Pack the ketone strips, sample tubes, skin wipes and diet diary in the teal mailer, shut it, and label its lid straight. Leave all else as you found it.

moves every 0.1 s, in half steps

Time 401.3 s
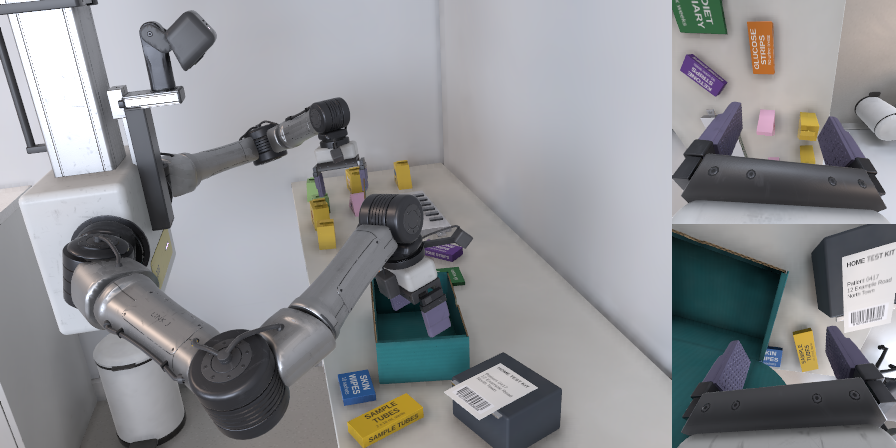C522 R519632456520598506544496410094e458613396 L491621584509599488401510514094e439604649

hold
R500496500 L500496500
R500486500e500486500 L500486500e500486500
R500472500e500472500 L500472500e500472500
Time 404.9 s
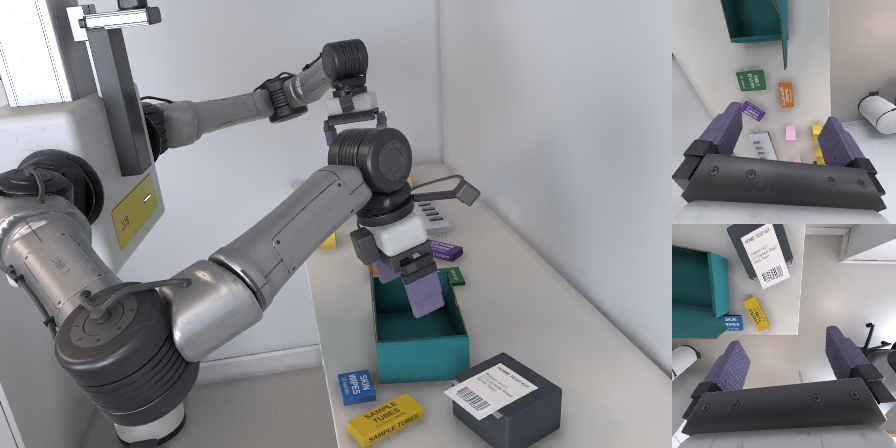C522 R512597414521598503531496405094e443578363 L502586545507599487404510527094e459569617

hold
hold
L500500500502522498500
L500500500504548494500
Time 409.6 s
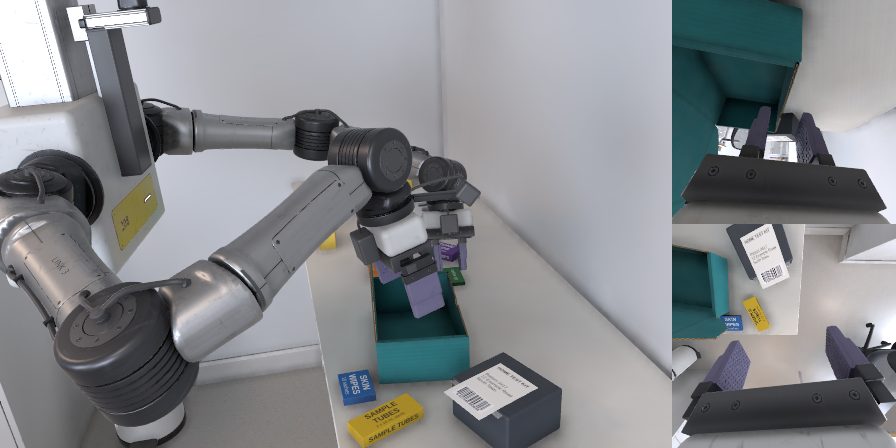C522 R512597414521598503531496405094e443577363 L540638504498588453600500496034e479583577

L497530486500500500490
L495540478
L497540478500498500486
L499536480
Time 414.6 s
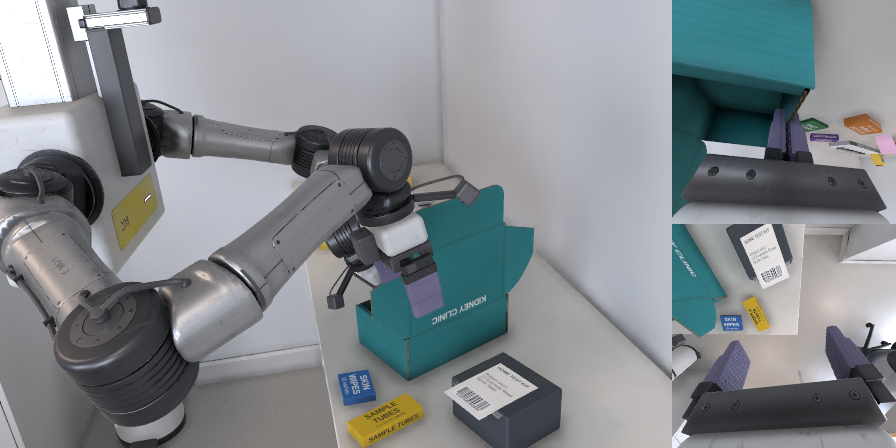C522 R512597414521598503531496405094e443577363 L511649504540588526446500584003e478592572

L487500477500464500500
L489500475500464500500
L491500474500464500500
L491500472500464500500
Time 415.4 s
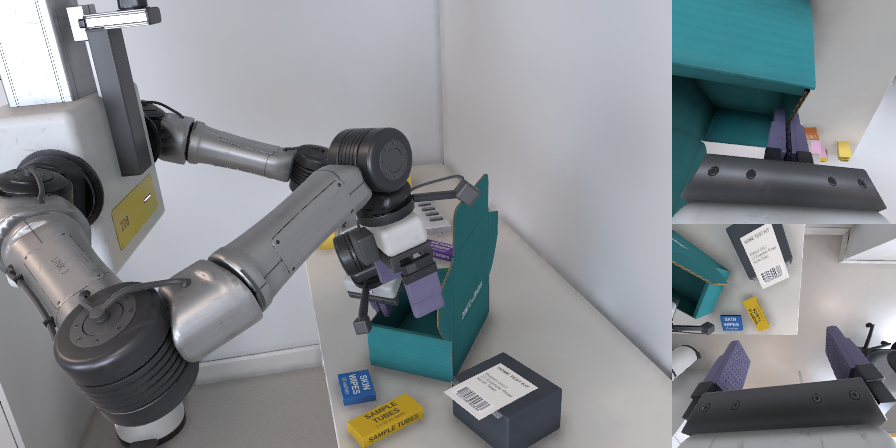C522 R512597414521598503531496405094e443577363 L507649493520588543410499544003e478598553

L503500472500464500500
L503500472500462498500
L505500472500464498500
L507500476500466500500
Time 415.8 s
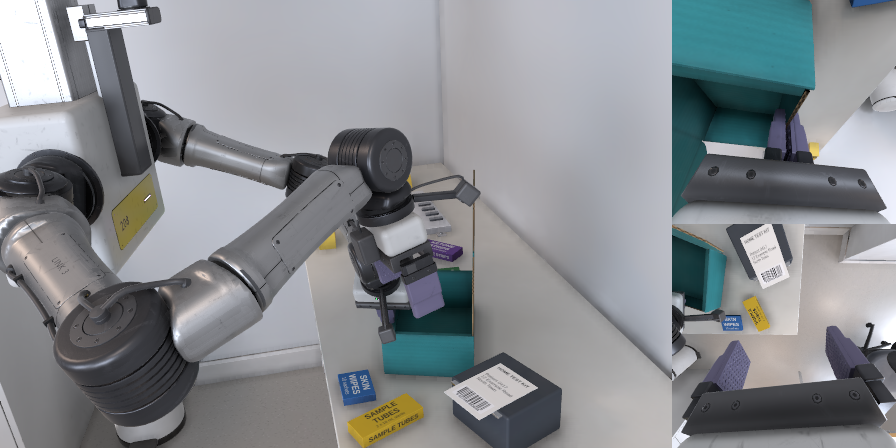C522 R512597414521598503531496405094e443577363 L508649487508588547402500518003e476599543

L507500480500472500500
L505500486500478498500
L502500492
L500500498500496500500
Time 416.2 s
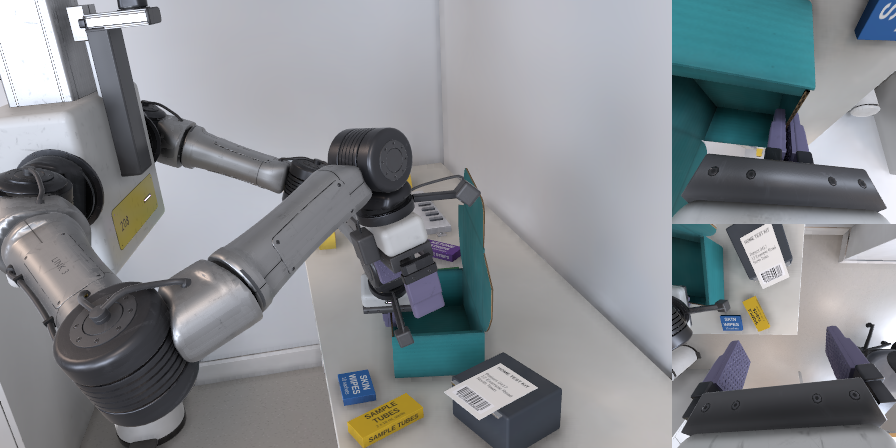C522 R512597414521598503531496405094e443577363 L509649485502588547400500505003e475600537

hold
L500500500500500500521
hold
hold
hold
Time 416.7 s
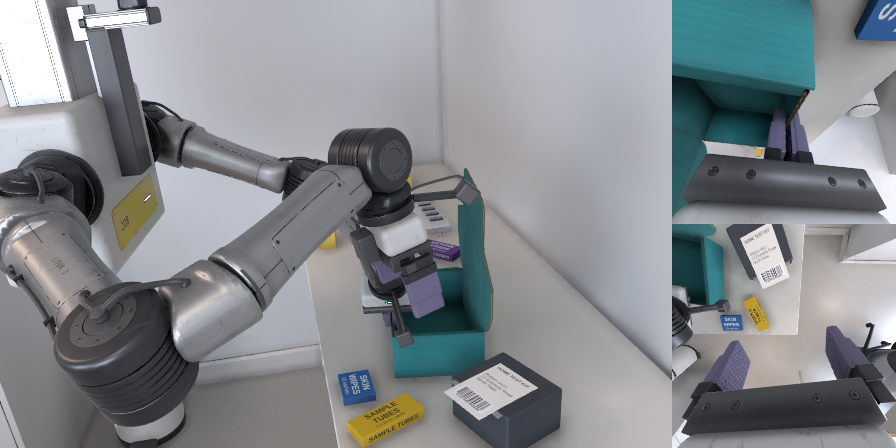C522 R512597414521598503531496405094e443577363 L509649485502588547400500505008e475600537

hold
hold
hold
hold
L500486500
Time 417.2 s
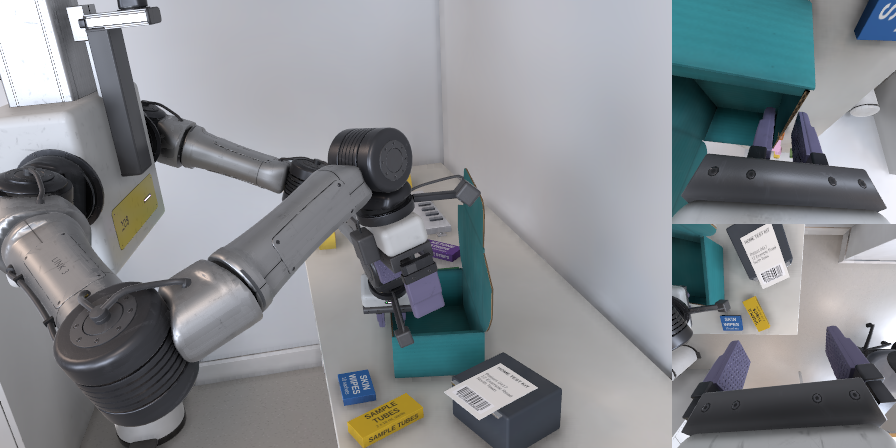C522 R512597414521598503531496405094e443577363 L509649485502588547400500505024e475600537

L502472500e510472506
L502458500e516456507
L502452500e516450509
L500456500e512458507
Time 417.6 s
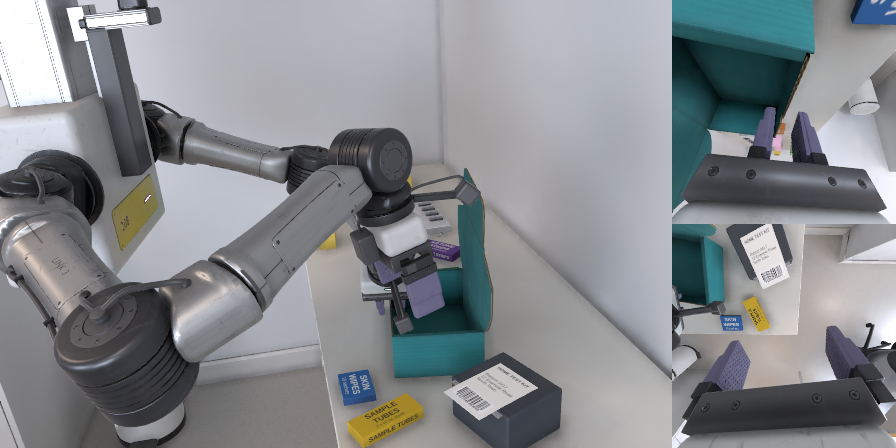C522 R512597414521598503531496405094e443578363 L509642485502588547400500505024e478593538

L500468500500502502500e508464506
L500482500500520510500e508462504
L500494500499542522500e510452502
L500498500502568536500e510438494
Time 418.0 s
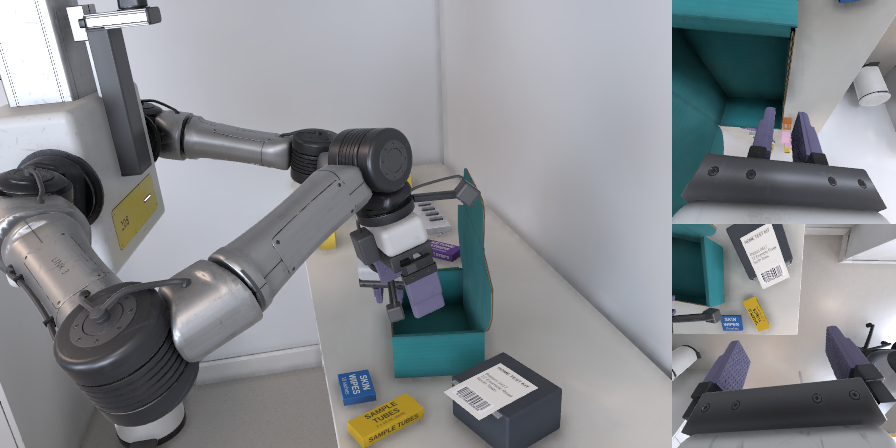C522 R512597414521598503531496405094e443577363 L509637485503588547402492520024e480584539

L500500500502588548500e506450492
L500500500503596554500
L500500502500592550503
L505500518499566530500
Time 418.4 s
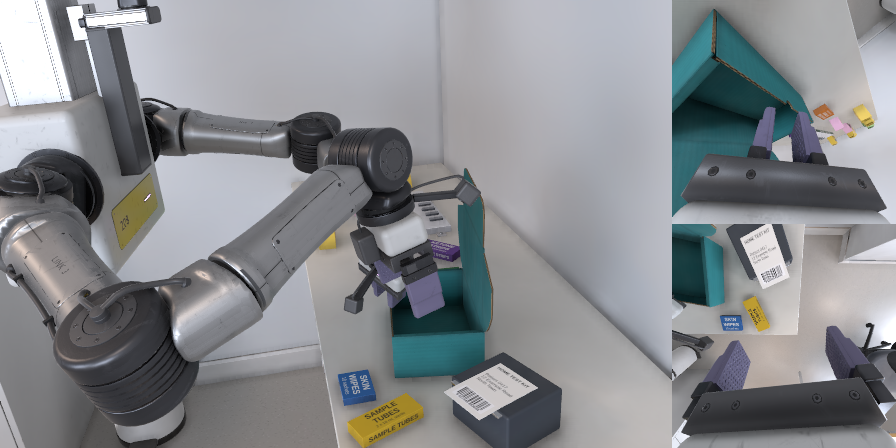C522 R512597414521598503531496405094e443577363 L509637485502588547442463573024e481577538

L510500536496538510506
L517502559492528498500e510484574
L522504577490530496505e507480596
L524504589488532495500e501482610
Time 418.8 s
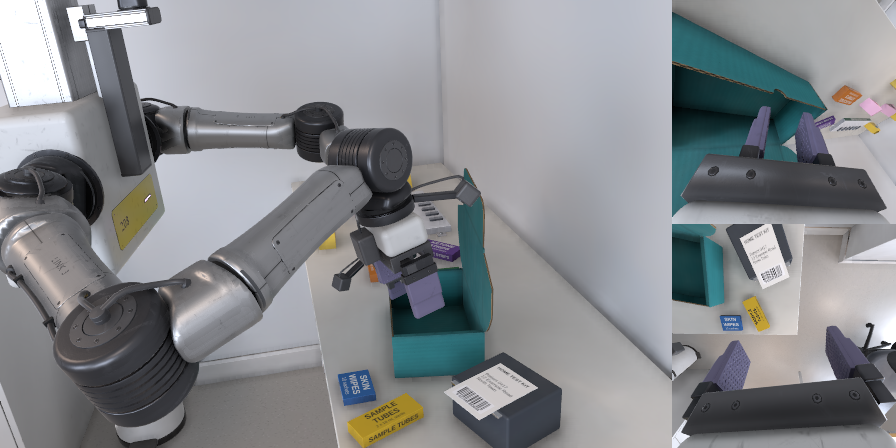C522 R512597414521598503531496405094e443578363 L512638496511590541464465587035e482575552

L524504589488534495505e493486612
L524504593486536495500e487490613
L527504595488536495504e479486613
L529504599488534495500
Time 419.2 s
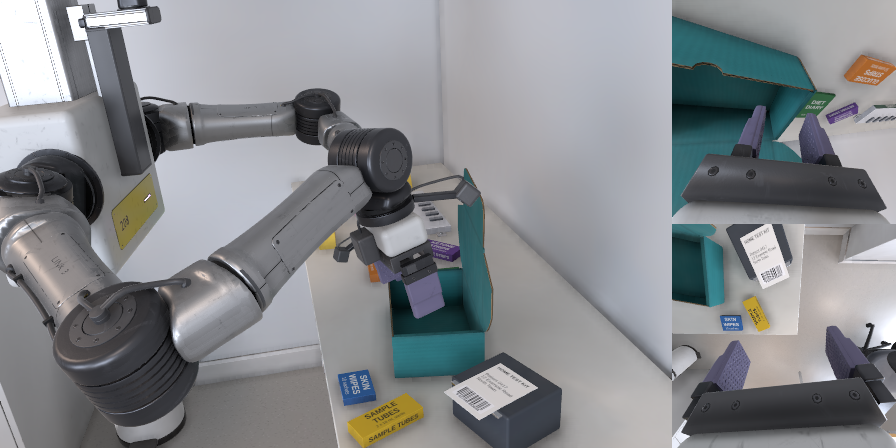C522 R512597414521598503531496405094e443578363 L518639515524593528487475596044e480572576

L531504601488534497505
L533504603488534497500
L533504603488534495505e453498598
L533504603488532495500e448492593
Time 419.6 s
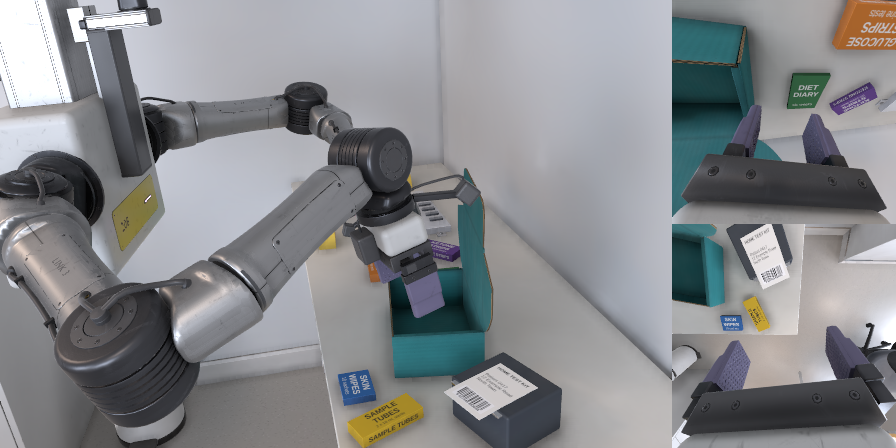C522 R512597414521598503531496405094e443578363 L525640537532594512511484598054e472571599

L533504603490532494505
L531506605490532494500
L529508603488532495506
L527510603488534497500
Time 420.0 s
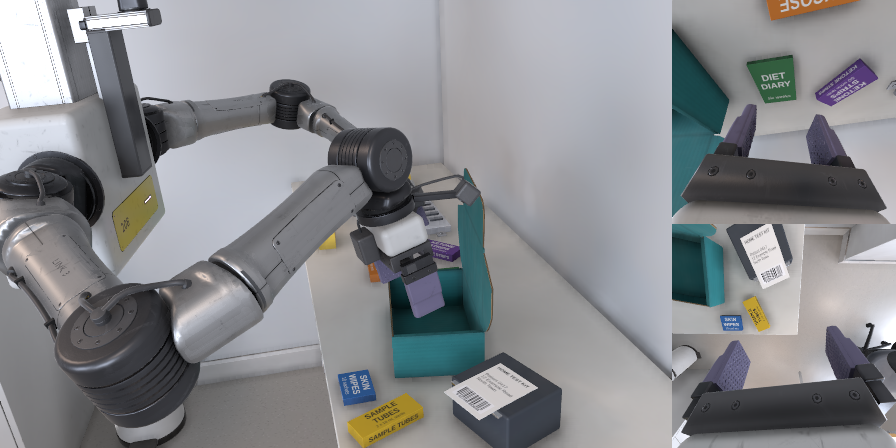C522 R512597414521598503531496405094e443578363 L532641558536593496533491594065e461572615

L527512603488534495505e450508550
L525512603488536495500e458510540
L523518599488536495504e465518530
L524534583490532494500
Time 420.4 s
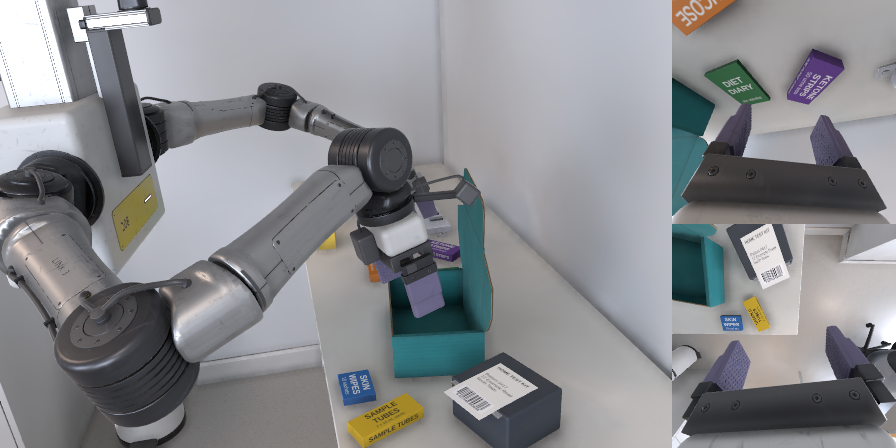C522 R512597414521598503531496405094e443578363 L537644580536591478555498583074e452575624

L527552563492526494500
L523556531496516496500
L514546505
L508526496
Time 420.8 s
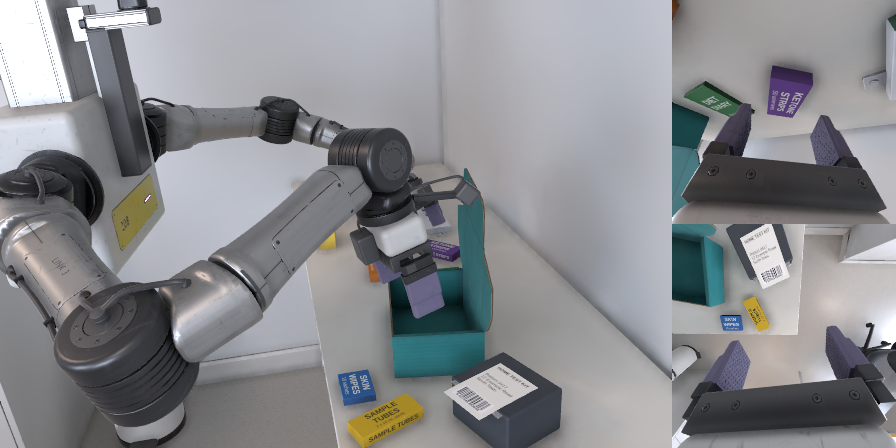C522 R512597414521598503531496405094e443578363 L542654588535589470565500576074e453583622

L502510498
hold
hold
hold
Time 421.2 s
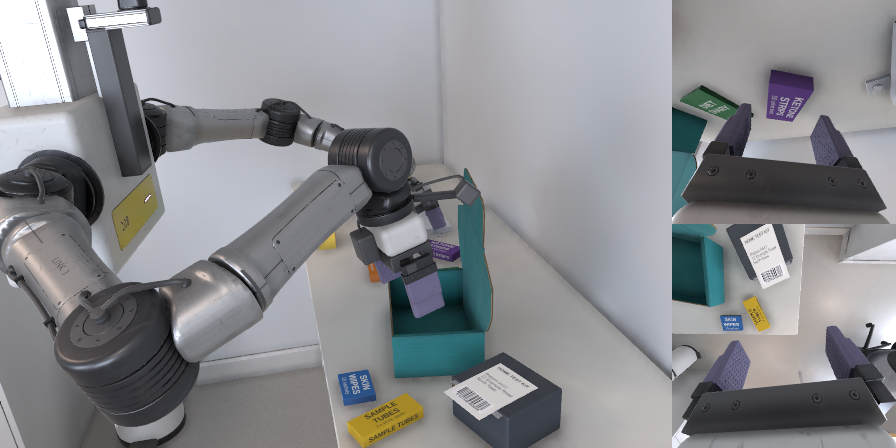C522 R512597414521598503531496405094e443578363 L542655588535589470565500576074e453583621

L506512496500502500497
L512526493500502500492
L514532489
L512530489500500500487
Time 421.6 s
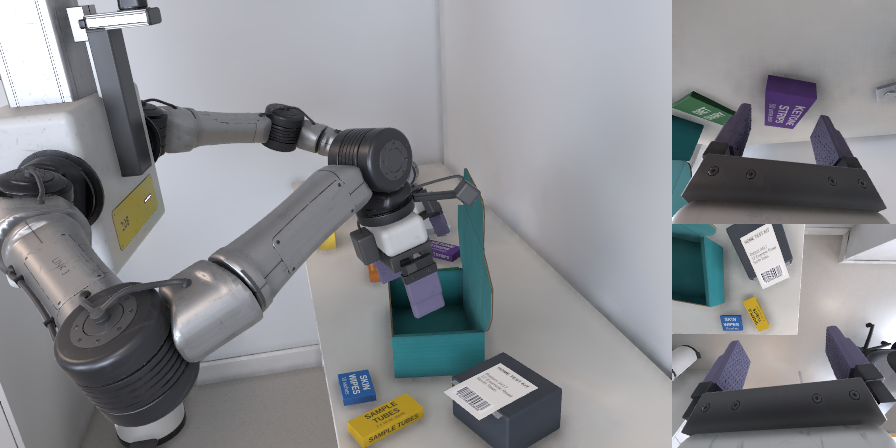C522 R512597414521598503531496405094e443578363 L544660586535589470566500575070e455586618

L512528491
L510524494
L506514494
L502506498
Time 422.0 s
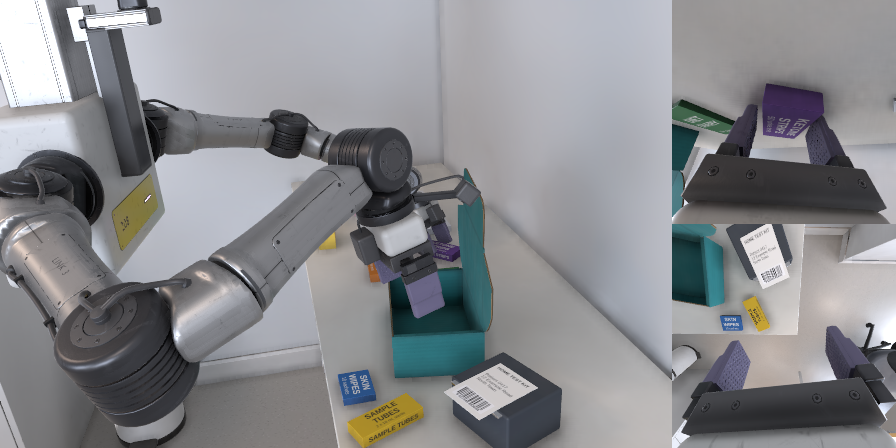C522 R512597414521598503531496405094e443578363 L546664585535589470566500575061e457590615

hold
L500500500500500500485
L500500500
hold
hold
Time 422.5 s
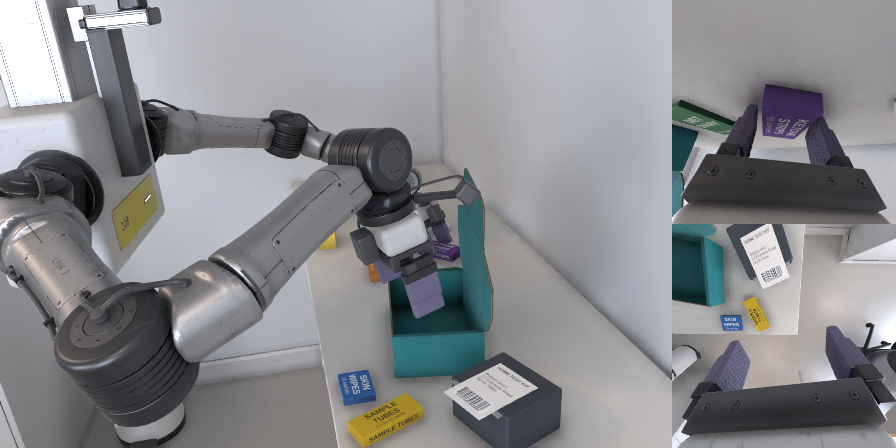C522 R512597414521598503531496405094e443578363 L546664585535589470566500575056e457590615

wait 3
L500500500500500500496
hold
hold
R500500500496478500500 L500480500
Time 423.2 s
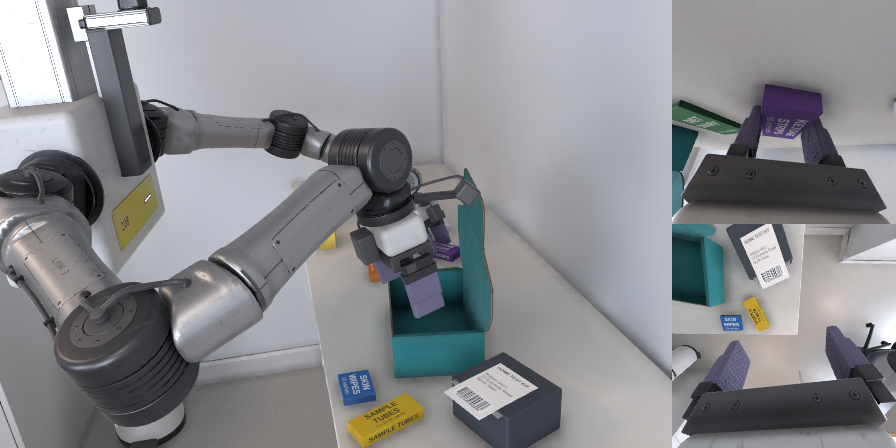C522 R512597414521598503532496405094e443578363 L546664585534589470566500575049e457590615

R500500500490452498500 L498458496e501468512
R500500500484424497500 L491442478500496500500
R500500500480402497500 L480438457500492500500
R500502500476392497500 L465452430502490502500
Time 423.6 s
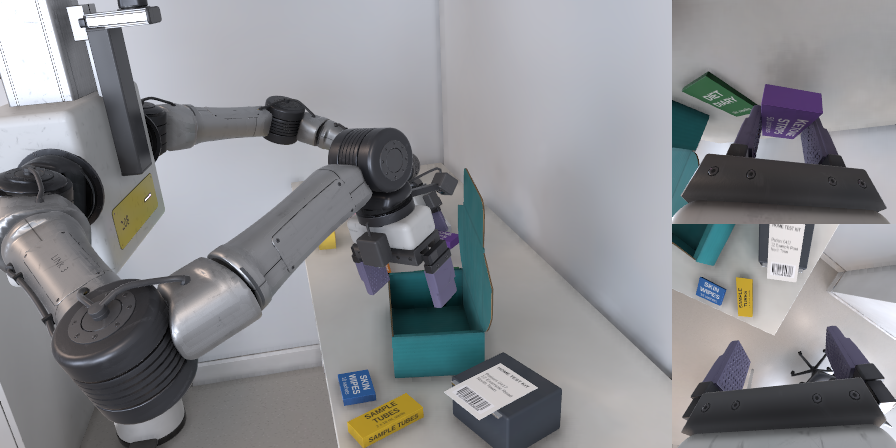C522 R512597414520598503579485441094e443577363 L543652579536589472563499578049e456582619

R500500498476390497500 L456466414502488502500
R500498500478390497500 L455474406502488502500
R500498500478390497500 L457474404500486502500
R500500500478390495500 L459474404500486500500e519478483
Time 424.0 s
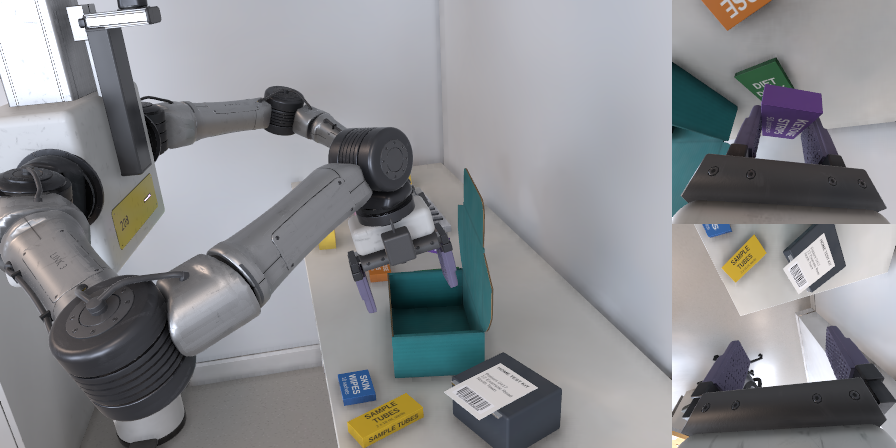C522 R512597414520598503596479519094e443575362 L533647559537590477555499583049e457576619

R500500500476390495500 L463472404500486500500
R500500498476390497500 L469468403500488500500
R500502500478396497500 L477466401500488500500
R496510504486428497500 L483464401500488500500e542488448
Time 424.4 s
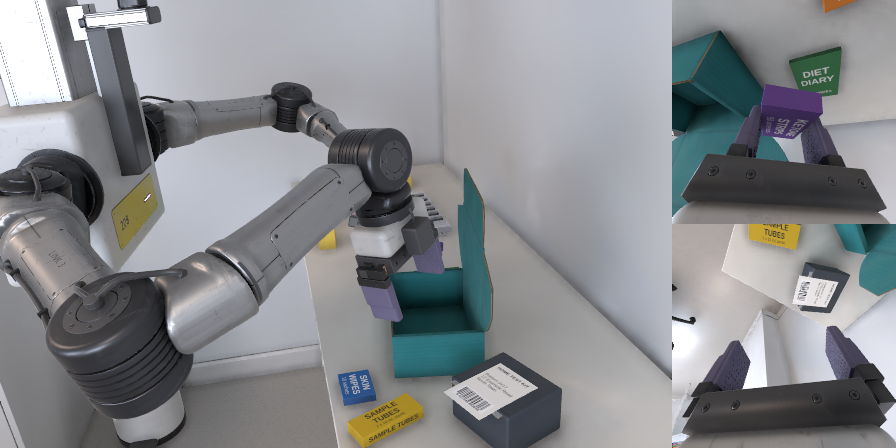C522 R512598414521598503556486582094e442574362 L527640539540590480548498588049e463573612

R490522508494460494496 L487464398498488500500e543488442
R487536513496472492500 L493468396498486498500e545490434
R483548517496470492493 L497474396498484498500e546494424
R479552519496468490500 L501482396498482498500e546498414
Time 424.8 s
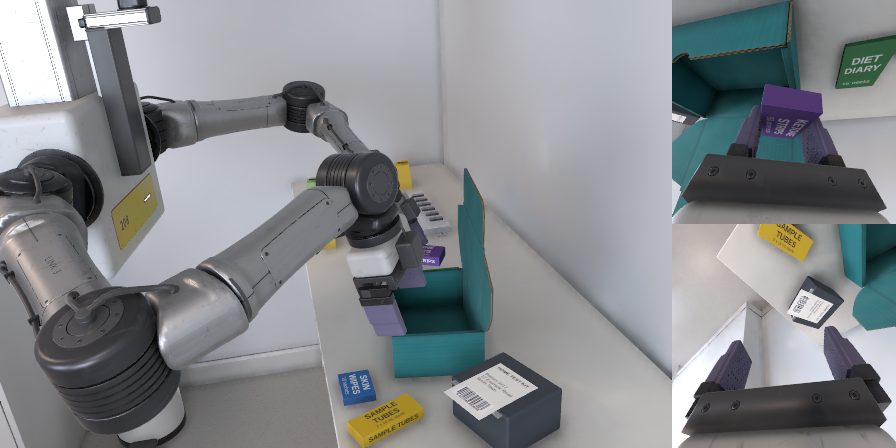C522 R509606417525597504535487593087e440577360 L525634517543589484538499593049e472571598

R479556519496466490493 L505492394498478500500
R479556519496464490500 L507506394500474500500
R477558521496464490500 L509516395500472500500
R477556521496464490500 L511520401498472500500e527520389
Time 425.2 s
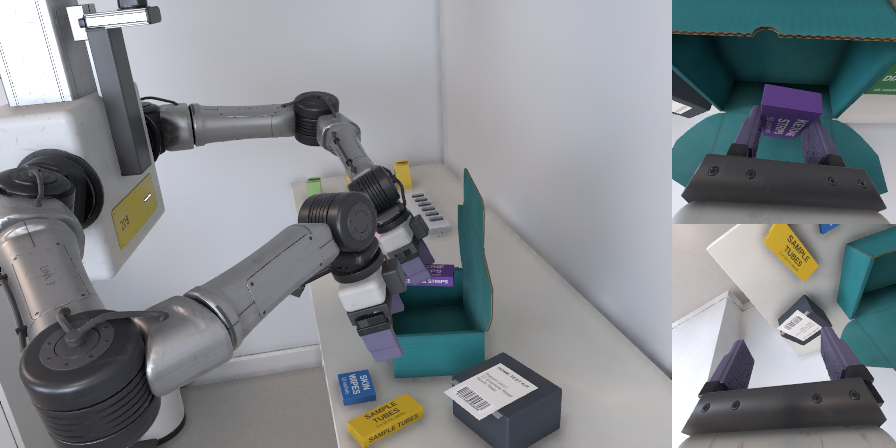C522 R504618421531595508509489599083e435581358 L527635495545589492519499598049e480574577

R477558521496464490494 L512524411498474500500
R479556521496464490500 L511518431498478498500
R479556521496466490497 L506514452500484500500
R477558523498464490500e486510495 L503508476500492500500
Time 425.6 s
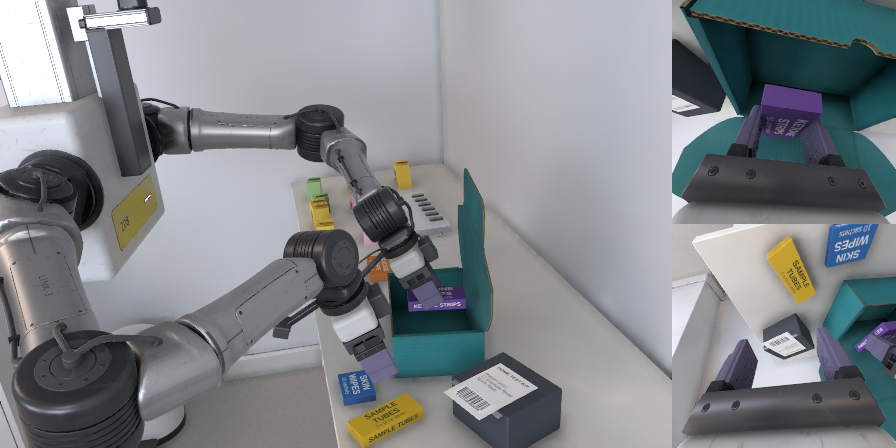C522 R500630426535593513482493598074e432586357 L528639481545589498505500600049e482578559

R477558523497464488497e486514497
R477556521495464488500e486518497
R479560523496466490500
R487570521496470492500
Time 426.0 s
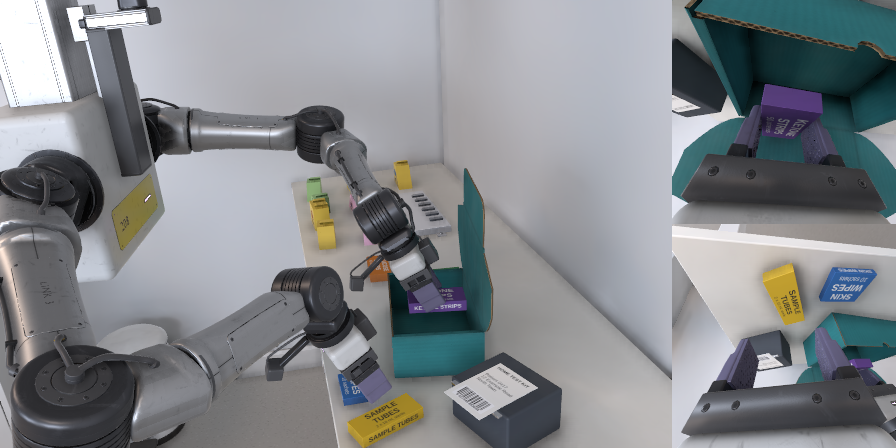C522 R496640430537591519460497592071e429589357 L528639481546589498505500600049e482578558

R497578520498476494500
R505570516498486496500
R508552510500496498497
R506526504500500500497
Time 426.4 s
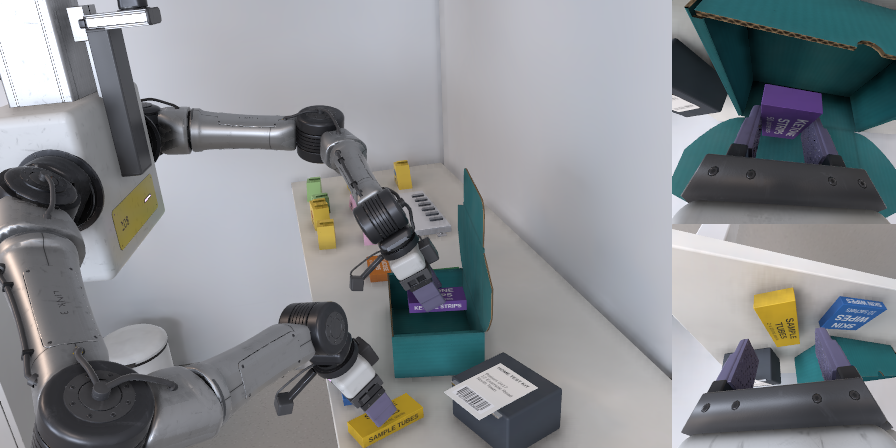C522 R496655433537590522450500586071e430596359 L528639481546589498505500600049e482578558

R502508500500500500497
R500498500500500500497
R500500500
hold
hold
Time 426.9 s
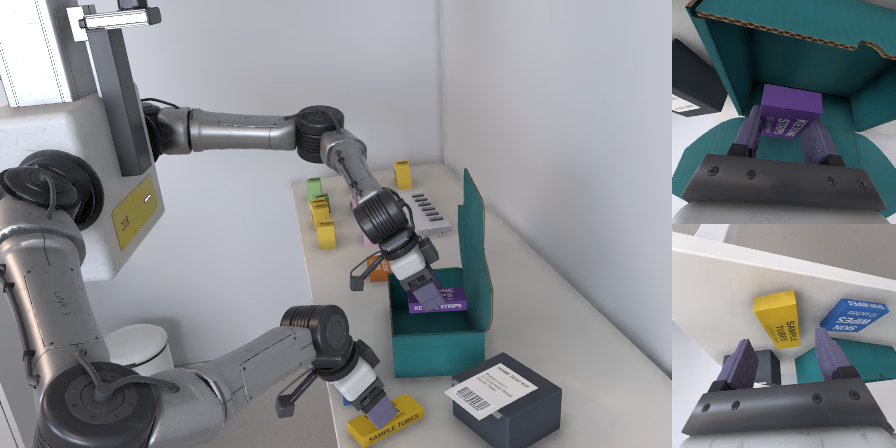C522 R497656433537590522450500586071e431596360 L528639481546589498505500600049e482578558

hold
hold
hold
R506512504 L500520500
R512524505500500500493 L500546500
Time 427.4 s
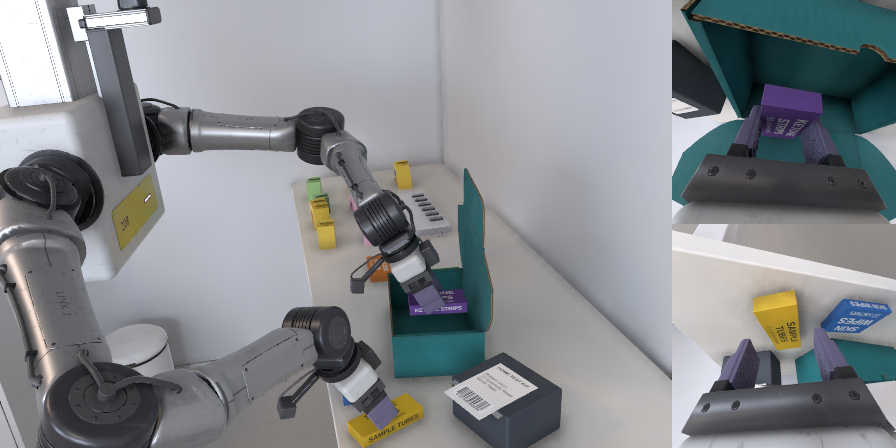C522 R497657434537590522450500586064e431597360 L529642481545589498505500600049e482579558

R514530507 L498572500e494538490
R512528507500500500495 L498582500e493542484
R510526506 L500578500e491542484
R510524506 L500566500
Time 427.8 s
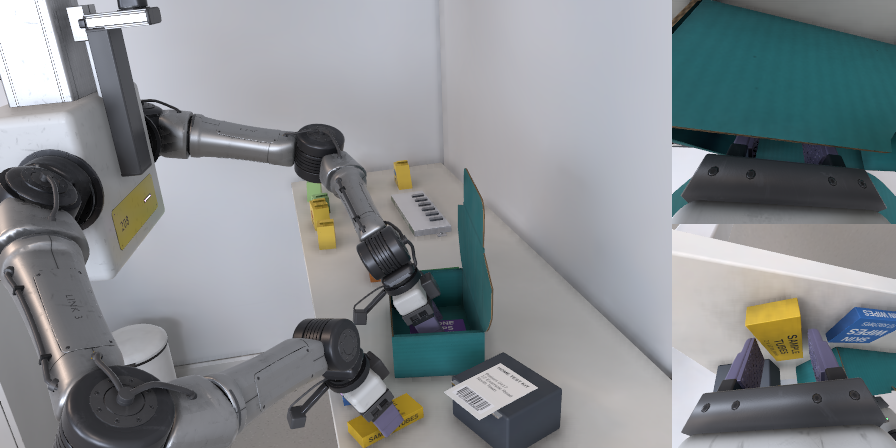C522 R500663435537590522450499586056e433600363 L528658481546589498505500600049e480588555

R506514504 L500546500
R502506502 L498532500
L500514502
L500504500
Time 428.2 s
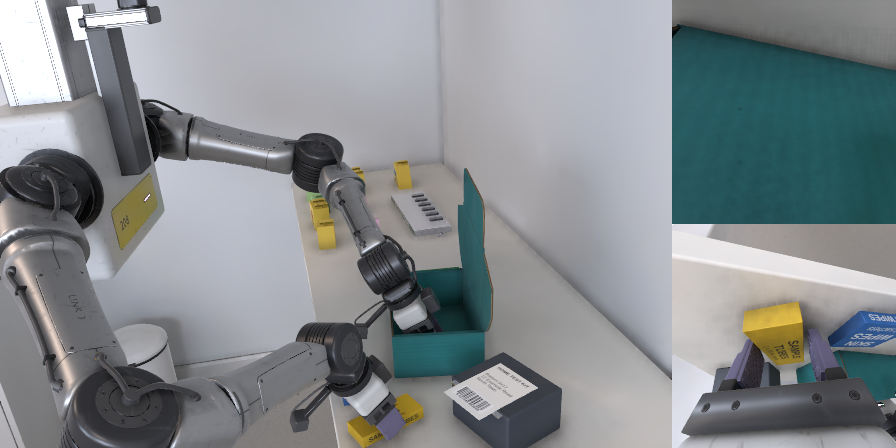C522 R501664435537590522450500586056e434601364 L528664481546589498505500600049e479592553

hold
R500500500500500498485 L500500500500500500513
R500500500 L500500500
hold
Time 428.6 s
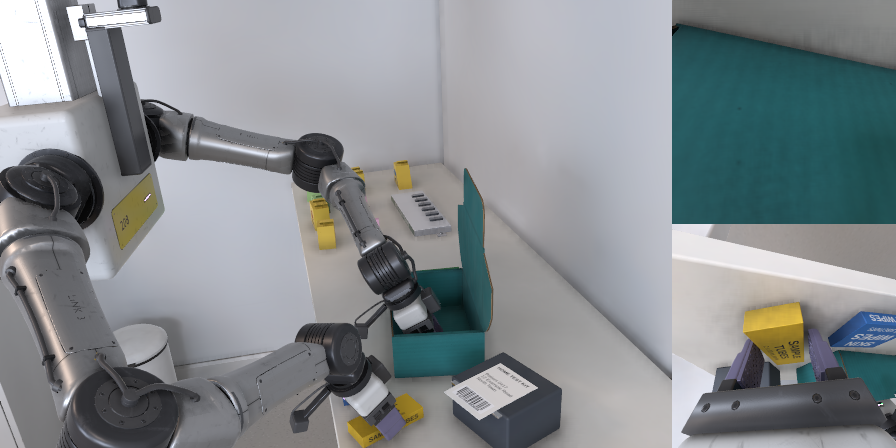C522 R501664435538590522450500586055e434601364 L528664481546589498505500600055e479593553

hold
hold
hold
hold
R500500500500500502496
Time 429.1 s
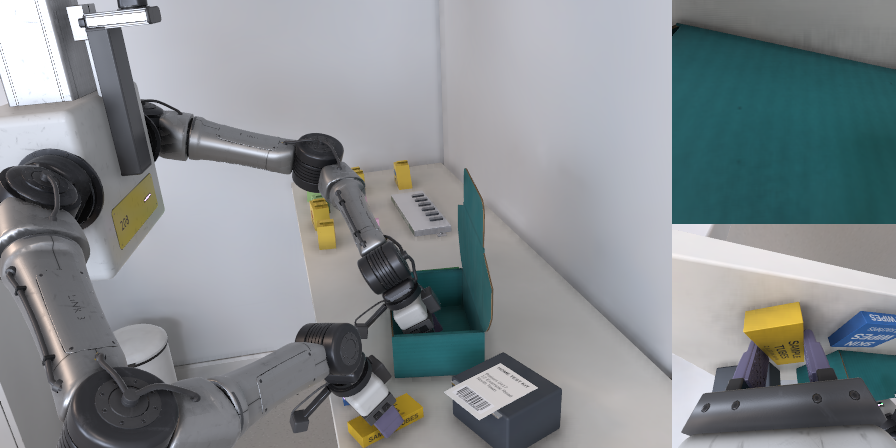C522 R501664435538590522450500586044e434601364 L528664481546589498505500600062e479592553

hold
hold
hold
R500478500 L500478500
R502454504500502500500 L500452500
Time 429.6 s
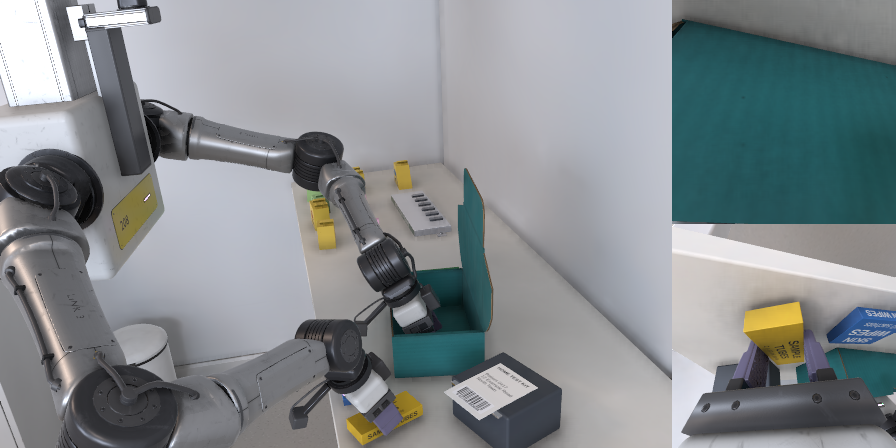C522 R500663435537590522450500586044e434600364 L528662481546589498505500600062e479592554

R511430518500504498500 L502426500e513454511
R520420535500508500500 L502412502e513444515
R531418557500514500500 L496404510500502500500e509442530
R537426570500518500500 L489410525500506500500e506448542
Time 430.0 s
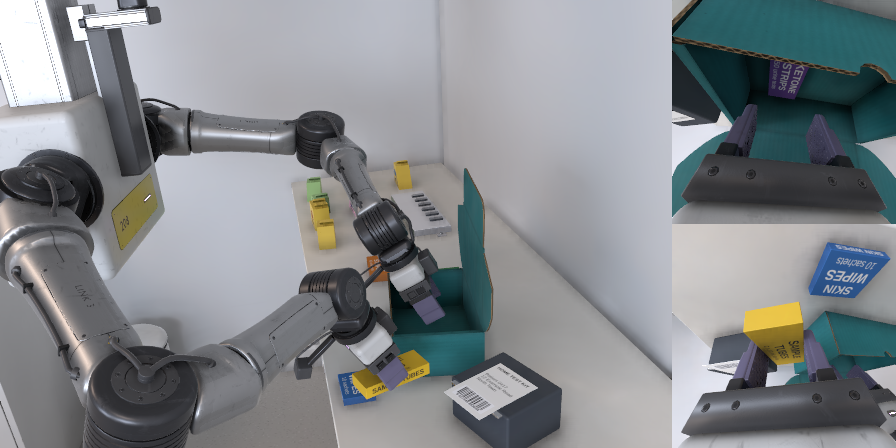C522 R504647442539590520455500589044e440597366 L528645482546589497506500600062e482581558

R542436584500522500500 L473428553500512500500e499450572
R546450588500524502500 L460448580500518498500
R549470594500524500500 L452462594500524498500
R549490598500524500500 L450464594500524498500
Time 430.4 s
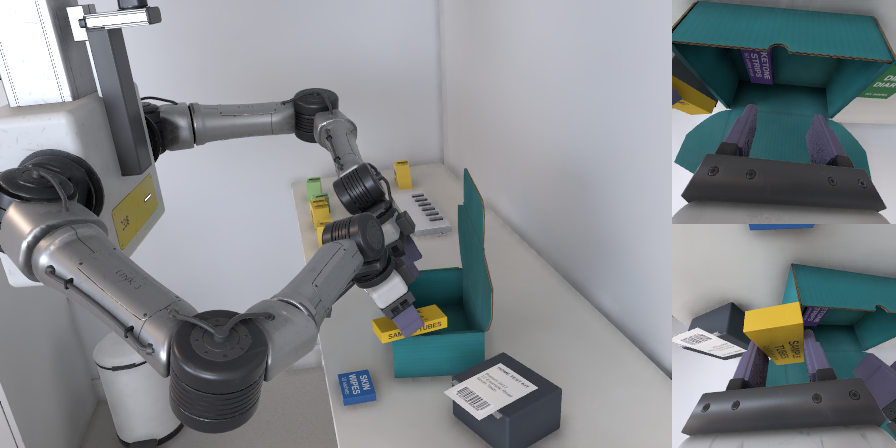C522 R514637460541590513471499596044e456598382 L521632496546588492518500598062e480572577

R547506600500526500500 L450466594500524500500e460468618
R543510602500524498500 L450466594500524500500e451466614
R537508606500524498500 L451466596500524498500e441468613
R531506607500522498500 L449464597500524498500
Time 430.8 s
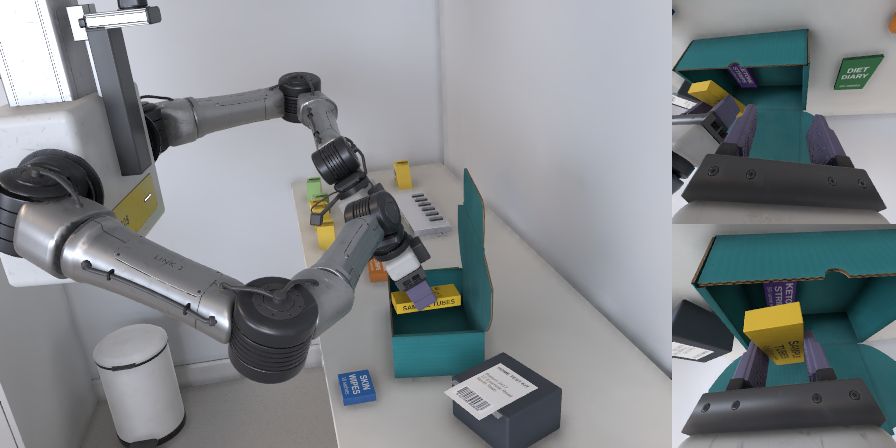C522 R525638484543590504491500600044e468601405 L510623519545587482537500593062e470566601

R525504605500522500500 L449464597500526500500
R521502597500520500500 L451466596498524500500
R516502577500516498500 L452466592498524498500
R511502554500510498500 L454468586500522498500
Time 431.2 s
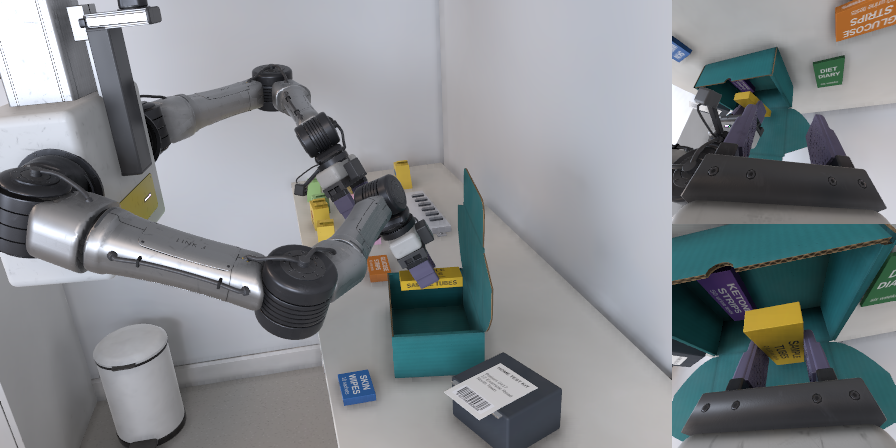C522 R529639503544590499504500600044e474600427 L499616539542587474553500585062e453562624

R505500526 L463476566500518500500
L474484545500512500500
R502498498500500500500 L489490523
L496496506
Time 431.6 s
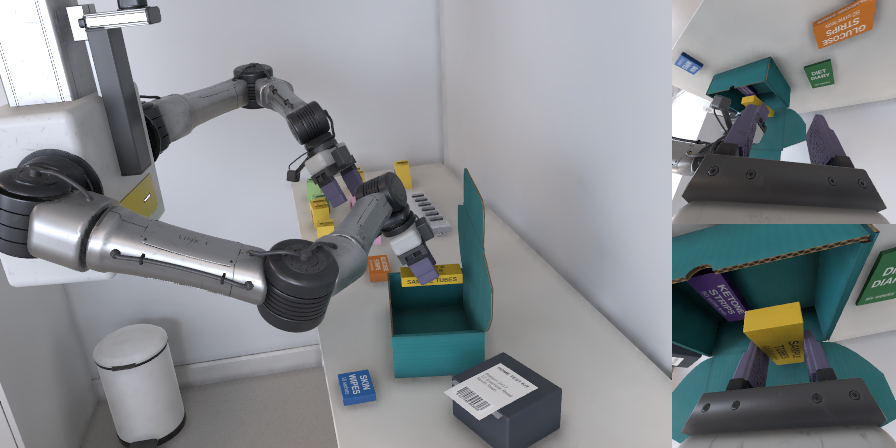C522 R529639505544590498505500600044e475600431 L495613547541587471559500581062e440561633

R500500500
L502500500500500500500
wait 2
R500522500
R500546500
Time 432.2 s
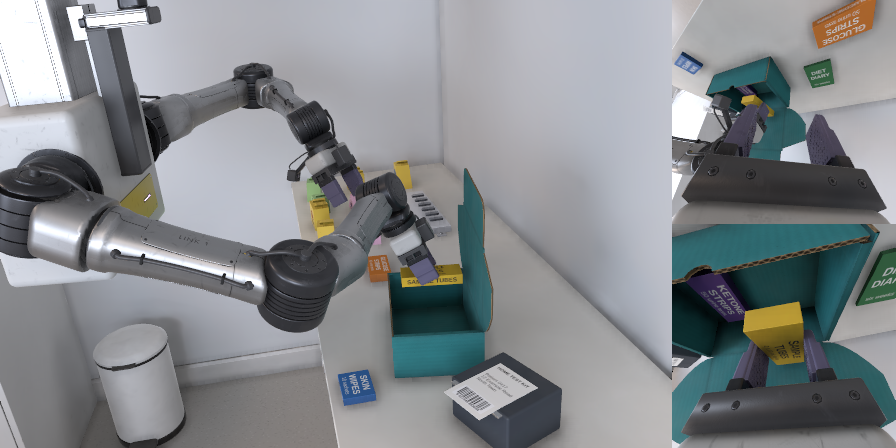C522 R530640505544590498505500600044e474601432 L495612547541587471559500581062e440561633

R498570500
R498582500
R498580500e482540511
R500566500e484536511
